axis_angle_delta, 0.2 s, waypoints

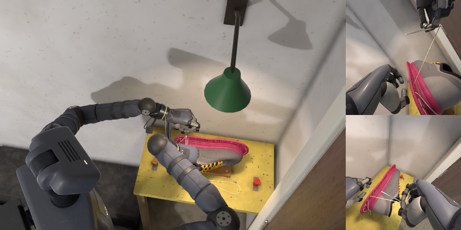R 477 48 300, 13 31 -94, 78 -62 -10, 0, tips 18 39 107, 21 50 108, 6 44 68, -10 41 61, -22 40 55. L 581 158 217, 39 -38 -84, -66 52 -54, 5, tips 17 -33 107, 18 -62 108, 7 -43 74, -10 -40 66, -21 -39 60. Base. Camera 119 -448 1487, 28 47 -83, 87 -50 1

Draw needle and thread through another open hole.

right position: -0.5 -0.7 5.5; rotation: 0.79 -0.62 0.00 7.0; gripper: 0.0; thumb: 0.1 0.8 -0.5; index: 0.0 -0.7 -0.6; middle: 0.0 0.0 -0.1; ring: 0.0 0.1 -0.1; little: 0.1 0.1 -0.2
left position: 0.4 -0.5 -0.5; rotation: -0.28 -0.17 -0.95 1.4; gripper: 0.5; thumb: 0.0 0.1 0.0; index: 0.0 0.0 0.0; middle: 0.0 -0.1 0.0; ring: 0.0 0.0 -0.1; little: 0.0 0.0 0.0
base: 0.0 0.0 0.0
